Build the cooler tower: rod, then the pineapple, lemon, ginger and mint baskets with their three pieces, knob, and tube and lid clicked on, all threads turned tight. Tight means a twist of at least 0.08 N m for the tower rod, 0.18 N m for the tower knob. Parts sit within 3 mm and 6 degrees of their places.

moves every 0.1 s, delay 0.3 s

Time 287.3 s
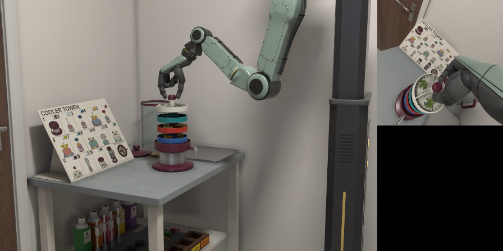C510 R478558779500600501403500523020t519529649i520583650m508552584r487550575e563544726

R500500500499456499500m500500503
R500499500499467499500m499500503
R500499500499486500500
hold
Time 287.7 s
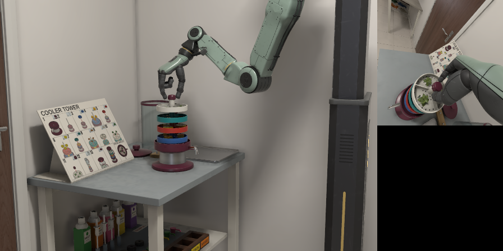C510 R478558780500600501409500459019t519529649i520583650m508552587r487548580e557539737

hold
hold
hold
R499500500500501500500t500503500i500498500
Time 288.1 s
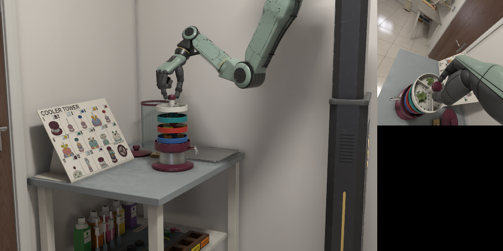C510 R478558779500600500419500441019t519529649i520583650m508552589r487548580e552535743

R500500500500503500500t500506500i500495500
R501500500500503500500i500495500
R500500500500503500500t500501500i500494500
R500500500500504500500t500502499i500498499
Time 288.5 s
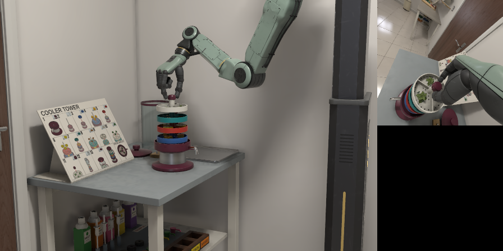C510 R478558780500600500418500442018t520530649i521582650m507552590r487548580e552535743

R500500499500504500500t501506498i501494498m500500499r500500499
R500500500500503500500t501511497i501492497m501500496r500500496
R500500500500503500500t502512498i501490498
R500499500500503500500i501491498m500500496r500500496
